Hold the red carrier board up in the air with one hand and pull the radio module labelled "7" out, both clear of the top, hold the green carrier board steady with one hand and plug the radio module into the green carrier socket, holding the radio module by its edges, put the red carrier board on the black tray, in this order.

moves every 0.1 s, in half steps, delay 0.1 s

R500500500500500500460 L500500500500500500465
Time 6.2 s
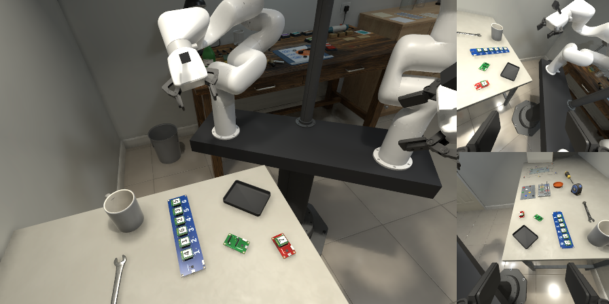C540 R476584405530562428405512471089e537559520 L580568347432555549528458586089e648518418

R501502498502502501460 L498500499498498499500
R502502494502506501460 L495500496498494496500
R504504488504512501469 L489500494496488492500
R505506479509518502500 L483502490495482486500
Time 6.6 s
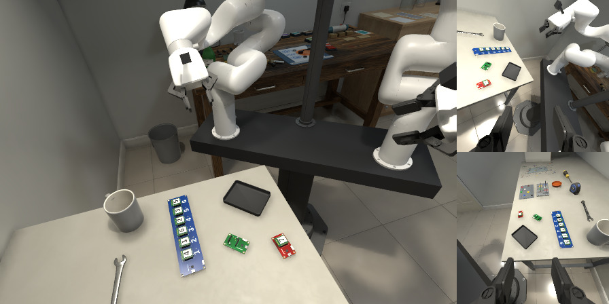C540 R477584404527564428404512475043e538560519 L579568346432558545523459588054e648519420

R509510474512526504500 L478500489493478482500
R510512470512530504500 L475502487494474481500
R511512468515532504500 L475500487493472480500
R511512466516532502500 L475502484494472478500
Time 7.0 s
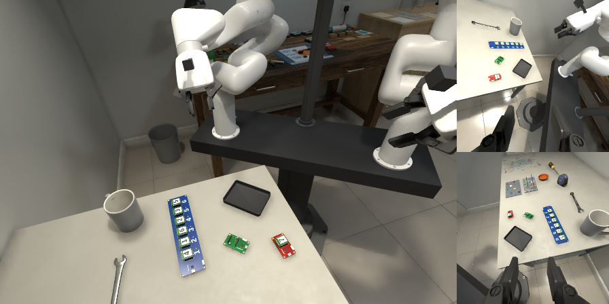C540 R478586399513570430401512493043e541564518 L575569344433567533505460592054e649519424

R512510467514532501500e526508472 L475502487497472478500
R511512468514532501500e527508467 L475500487497472478500
R512510467513532500500e523504465 L475500487497472478500
R511510468514532498500e523498462 L476500485498472479500
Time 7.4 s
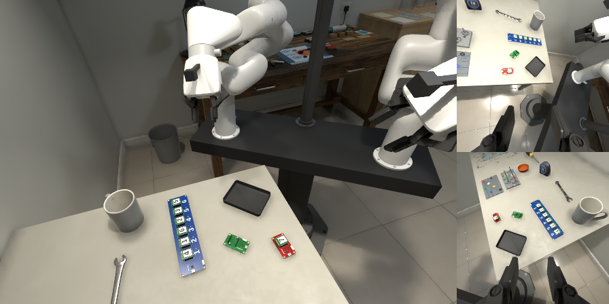C540 R481589391495578438403511520043e547565511 L569569341441579517478464591054e649519428

R512512467514532498500 L475502487501472478500
R514512468515532496500 L476502485501472478500
R514512468515532496500 L475502487502472477500
R513512470514532495500 L477502488504472478500
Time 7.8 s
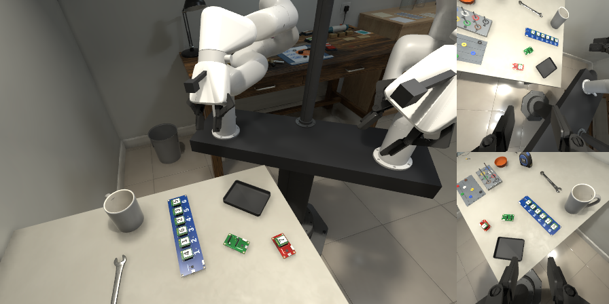C540 R483591385485584448409510541043e551564504 L565569338450586509458467585054e647519427

R511512468514530495500 L477500488505474479500
R512512467513530492500e514490441 L476500485507474480500
R514512468513532492500 L475502487508474479500
R513510470513532492500 L477502488508472479500
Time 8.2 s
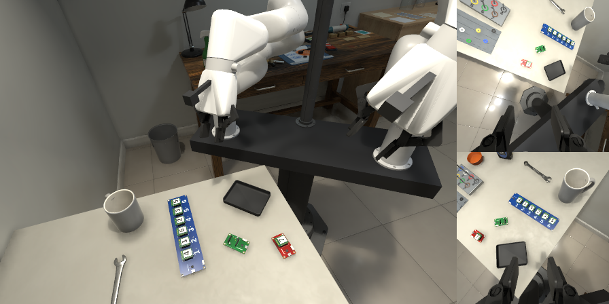C540 R486594377478590462423508564043e555562489 L559570335464593504436472571054e642518421

R514510468512532491500 L476498489510472480500
R512512467511532488500 L475500487511472481500
R515510466511532488500 L477502488513474482500
R514510468510532490500e498490439 L476500489512474484500
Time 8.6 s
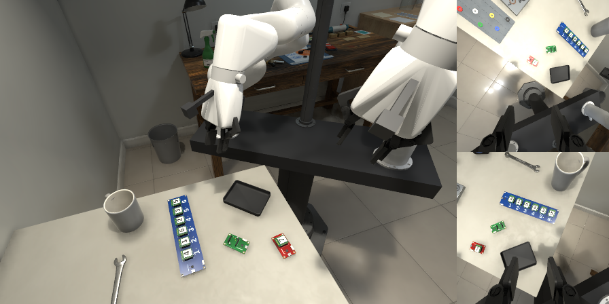C540 R489596371477594475441507580043e555558477 L554569333476597506420477555054e637519411

R515510469510530490500e497494440 L476500489513474482500
R514512468510530487500 L476500489515474484500
R512512467508532486500 L473504490516474485500
R517512467508532486500 L477504488517472487500
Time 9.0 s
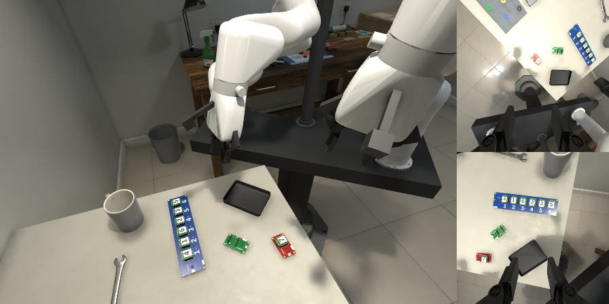C540 R492598364481597486461505592043e553556465 L549570330485598512408482536054e631522400

R517510467507532488500 L476514489518474489500
R512510467505532486500 L476526489520474487500
R515510466505530484500 L476546489520474487500
R515510466505532484500 L474562488520472490500
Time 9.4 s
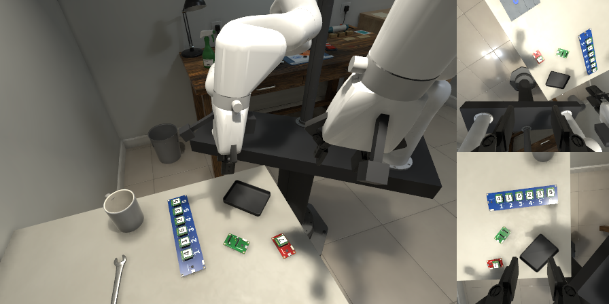C540 R495601357489599494483504599043e549554455 L544575328491597523402487515054e624527389

R514510468504532485500e483500455 L476578489520472493500
R517512467504532485500 L477588488520474493500
R515512466501532486500 L474590491520474493500
R513510465499532484500 L472592491521474495500
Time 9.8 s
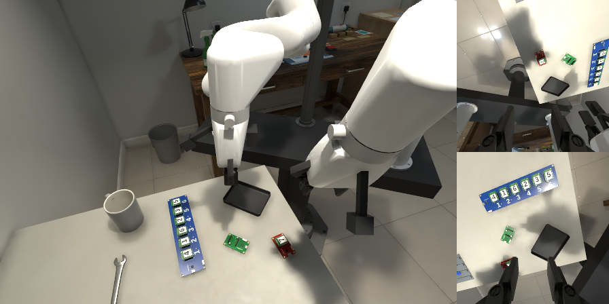C540 R498603351497600498504502600043e546554448 L540590326491594534400491497054e620532382

R517510467499530484500 L474592488520472497500
R515510466499530484500 L475594487521472498500
R516512465497532483500 L474592491521474498500
R513510465496532485500 L476592489520474500500
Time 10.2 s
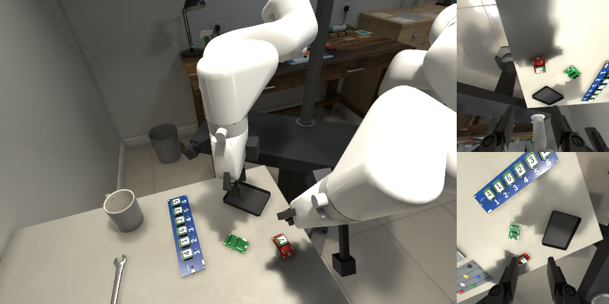C540 R501605343509600497530501595043e542553440 L533611324485587547403497474054e614542372

R511508471497526488500 L477584491517476500500
R511508478497520490500 L483574493513482502500
R506504485498514493500 L489556494508490503500
R504502491498508496500 L496536499
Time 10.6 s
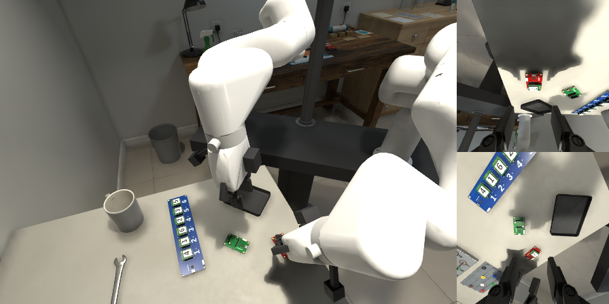C540 R504607338515599493545499590043e540553438 L530627322478582553407500462054e612549366

L498518499500498500500
hold
hold
hold
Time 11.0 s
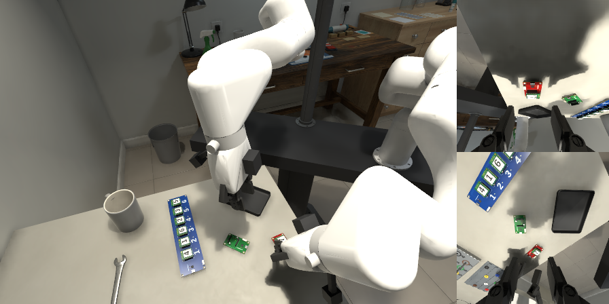C540 R504607338516599493546499589043e540553437 L530629322478582553408500461054e612550366

L499504502
L500508503
L500514503
L500520500
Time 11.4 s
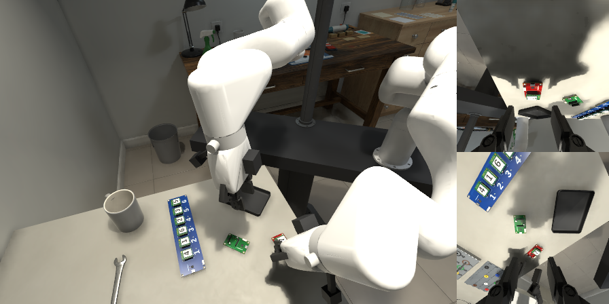C540 R504607338516599493546500589043e540553438 L530631322478582553408500461054e612550366

L500528500
L502534501
L500532500
L500526500
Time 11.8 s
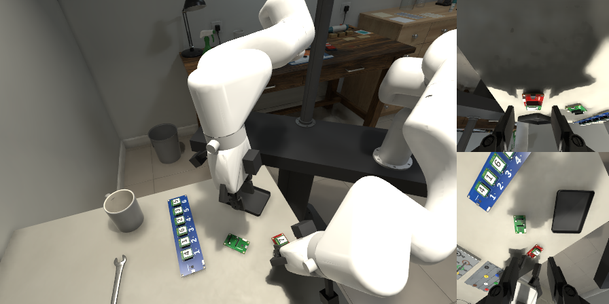C540 R504607338516599493546500589043e540553438 L530637322478582553408500461054e611552365

L500520500
L500510500
hold
L500502500
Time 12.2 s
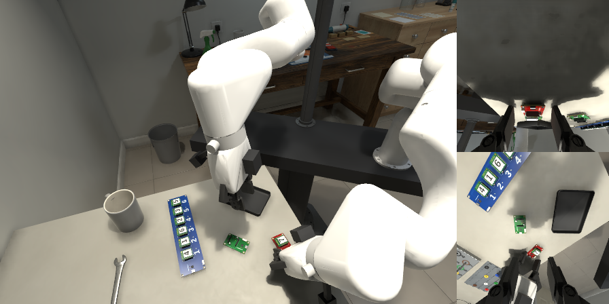C540 R504607338516599493546500589043e540553438 L530640323478582553408500461054e611552364

L498500499500500500460
L500500500500500500460
L500500500500500500460
L500500500500500500464
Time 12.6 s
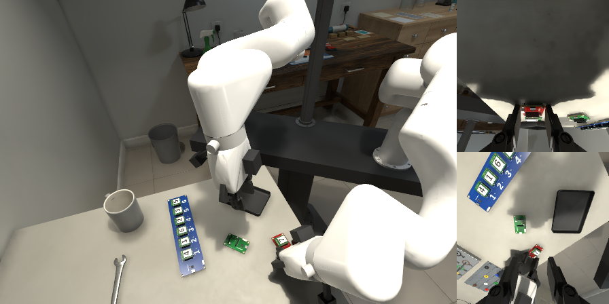C540 R504607338516599493546500589043e540553438 L530640322478582553408500461034e611553364

hold
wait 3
L500492500
L500482500
L500464500
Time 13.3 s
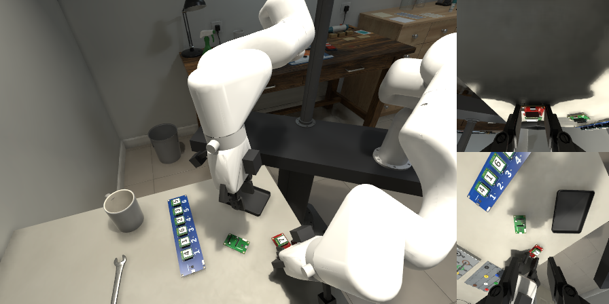C540 R504607338516599493546500589043e540553438 L530639322478582553408500461034e611552364

L500452500500498500500
L499442502500492500500
L496442505500486500500
L492452507500478500500
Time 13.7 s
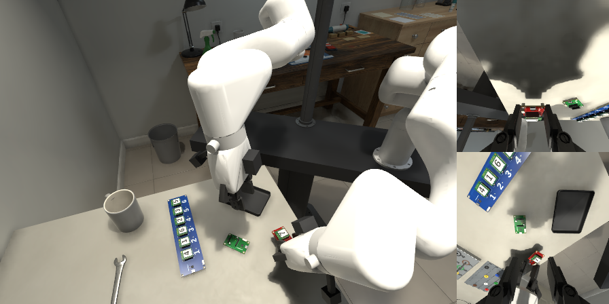C540 R504607338516599493546499589043e540553438 L529629323476582552409500458034e613547368

L491466508502472501500
L490480510502468501500
L490490510500464500500
L487498510500464500500
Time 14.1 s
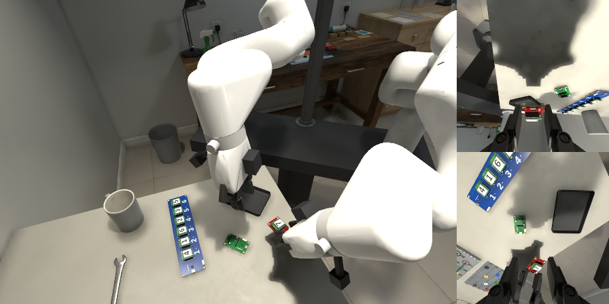C540 R504607338516599493546499589043e540553438 L527622324465582546420500440034e617539373

L490502510500464500500
R507506498 L490500510500464500500
R514512495 L489498512498464499500
R523522489 L490500510498468499500
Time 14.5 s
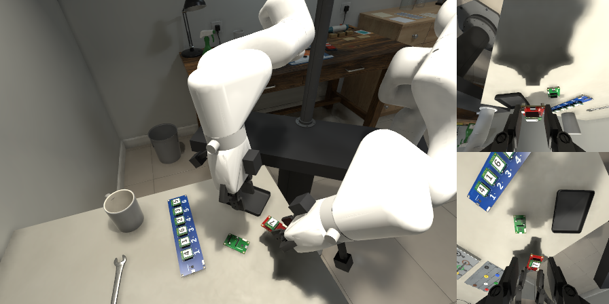C540 R504607337516598493546499589043e541554438 L525622327455582536438501421034e619533380

R528528486e512520497 L492502507500472500500
R531532485 L496500502499480502500
R530532487 L496500505499490502500
R521520488497500500500 L496500505500496500500
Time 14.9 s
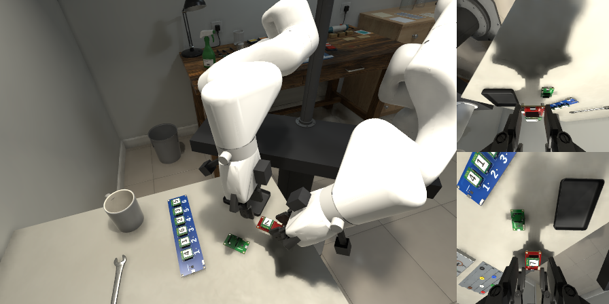C540 R510613335516599493546499589043e542557437 L524622328449582528453500412034e620531383

R513514492
hold
hold
hold
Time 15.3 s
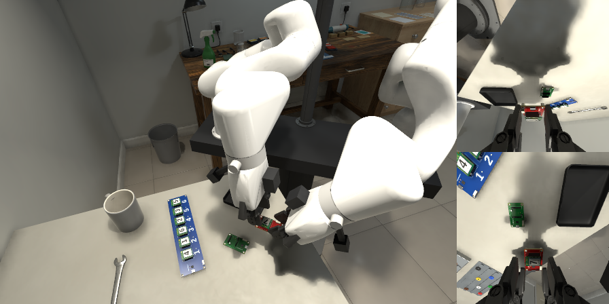C540 R513616333515598492546500589043e543558437 L523622328449582527454500411034e620530384

R504502498
R507506498
R510512497
R511516496
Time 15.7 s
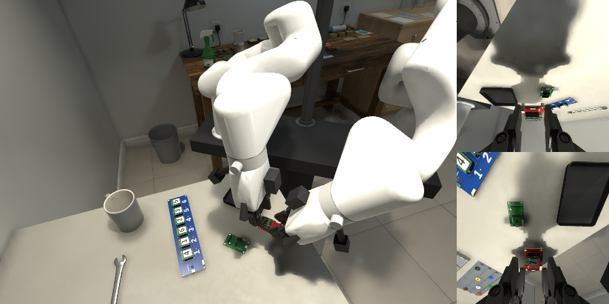C540 R514617333515598492546500589043e543559437 L523622328449582527454500411034e620531384

R508518496
R504518498
R500514500
R500512500
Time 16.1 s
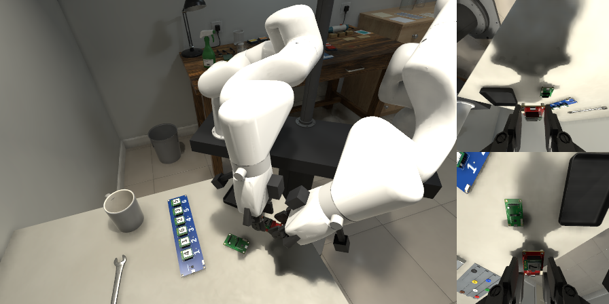C540 R515620333515598492546500589043e544560437 L523622328449582527454500411034e620531384

hold
hold
hold
R500498500500500500460
R500498500500500500460
